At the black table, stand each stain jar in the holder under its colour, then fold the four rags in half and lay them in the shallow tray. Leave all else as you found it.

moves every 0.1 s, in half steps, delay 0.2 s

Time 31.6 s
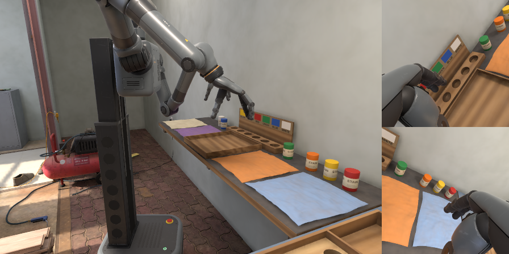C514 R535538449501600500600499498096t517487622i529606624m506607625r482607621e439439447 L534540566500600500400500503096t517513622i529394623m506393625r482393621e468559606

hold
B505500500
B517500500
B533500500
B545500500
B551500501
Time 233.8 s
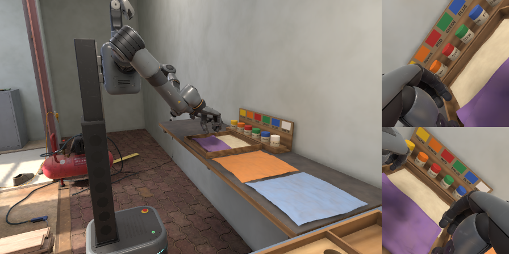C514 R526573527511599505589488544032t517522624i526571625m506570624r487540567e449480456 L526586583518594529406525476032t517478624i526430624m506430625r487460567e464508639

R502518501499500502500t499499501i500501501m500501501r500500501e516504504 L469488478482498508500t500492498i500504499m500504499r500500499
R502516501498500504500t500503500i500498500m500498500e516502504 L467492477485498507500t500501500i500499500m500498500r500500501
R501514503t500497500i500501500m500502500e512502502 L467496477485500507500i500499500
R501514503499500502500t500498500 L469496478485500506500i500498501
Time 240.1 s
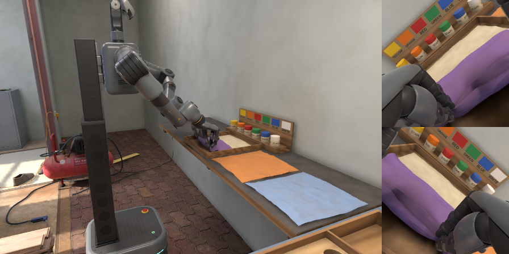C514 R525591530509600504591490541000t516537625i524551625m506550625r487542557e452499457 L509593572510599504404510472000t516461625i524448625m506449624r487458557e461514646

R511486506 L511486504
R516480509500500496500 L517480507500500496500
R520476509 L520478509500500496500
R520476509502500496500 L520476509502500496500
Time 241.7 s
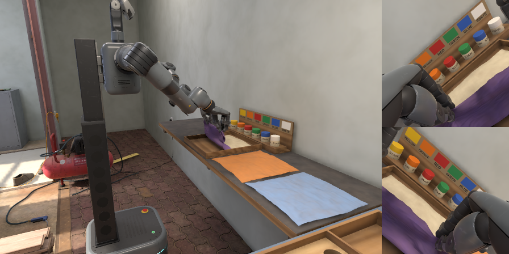C514 R540573536518598506590481540000t516537625i524551625m506550625r486543556e459492459 L525574578519598507406520473000t516461625i524448625m506449624r486457556e463505650

R526486507502504496500 L532492508501504498500
R530488507500504496500 L532494508499504497500
R529494509500504496500 L532498508499504497500
R528498511502504496500e516520509 L531500510502504496500
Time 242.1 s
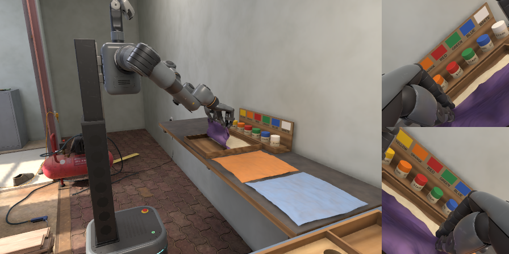C514 R546569537521598507590478538000t516537625i524551625m506550625r486543556e461493460 L531572580521598507406522475000t516461625i524449625m506449624r486457556e464502650

R521506507501504498500e513524509 L525506509
R508514502502502496500e500528504 L515510506499502497500
R493520496502502496500 L502516501499502497500
R481522492 L490520497502502496500
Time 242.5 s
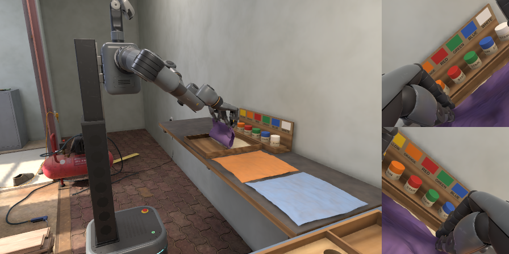C514 R551569539523597507591476535000t516537625i524551625m506550625r486543556e464498461 L537573581523597507405524478000t516461625i524449625m506449624r486457556e464502650

R477520492499500497500 L481522492
R477520492 L477522492499500497500
R477522492501500498500 L477522492
R479524493502500496500 L477524492501498498500
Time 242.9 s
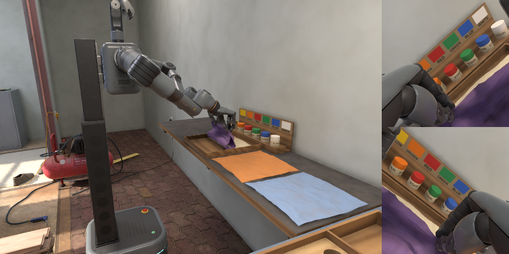C514 R548574538525597507590474535000t516537625i524551625m506550625r486543556e461502461 L535577580525597507406526479000t516461625i524449625m506449624r486457556e463505649

R479524493 L477524492e500508491
R477524492501500498500 L477524492502500496500
R477522492501500498500 L477522492
R476522494501500498500 L477522492501500498500
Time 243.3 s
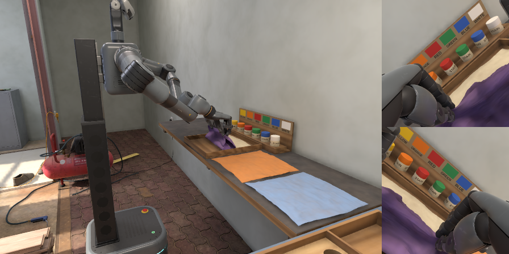C514 R543579536527596508590472534000t516537625i524551625m506550625r486543556e455506460 L530582579526596508406527478000t516461625i524449625m506449624r486457556e463508648

R480520496 L481520494501500498500
R486514497501500498500 L484514496
R492508498 L492508498
hold
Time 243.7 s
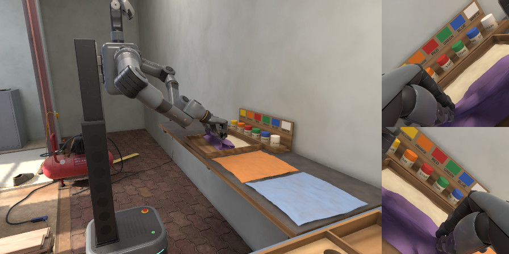C514 R538584534528596508589471534000t516537625i524551625m506550625r486543556e450511459 L526587577528596509407529479000t516461625i524449625m506449624r486457556e462511647

hold
hold
R496502500 L496502500
R492506498 L492506498
R489510496 L489510496501500498500
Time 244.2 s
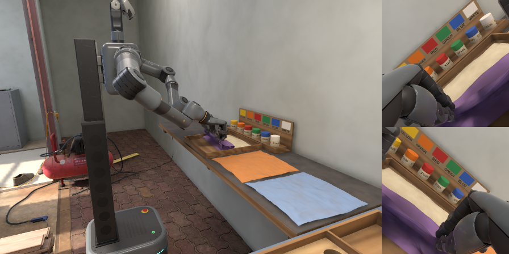C514 R538585534528596508589471534000t516537625i524551625m506550625r486543556e448512459 L525587577528596508407529479000t516461625i524449625m506449624r486457556e462512647

R485514494 L485510494
R483514493501500498500 L484512496
R481512492 L482512495
R481512492 L482510495499500497500
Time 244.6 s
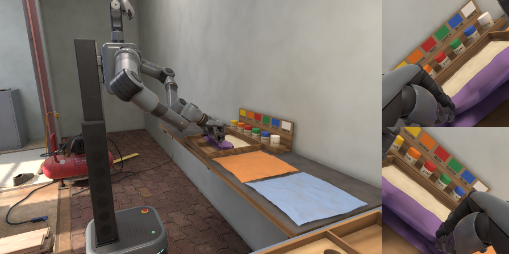C514 R535587533528596508589471534000t516537625i524551625m506550625r486543556e445513459 L522589576529595509407530479000t516461625i524449625m506449624r486457556e461513646

R481512494 L482510495e499504493
R481510494501498498500e478504499 L481510492
R479510493 L481508492
R480510491 L481510494501500498500
